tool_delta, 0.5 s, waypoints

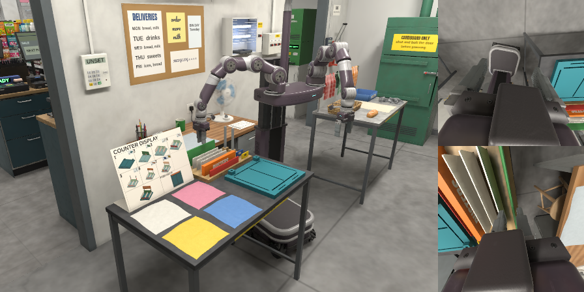R -109 684 1776, 0 100 0, -76 0 64, 24. L 697 609 1698, 0 100 0, -83 0 -56, 94. Base. Camera 832, 0 37 93, 100 1 0

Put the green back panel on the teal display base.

R509500589501500500500 L500500500 B500500500
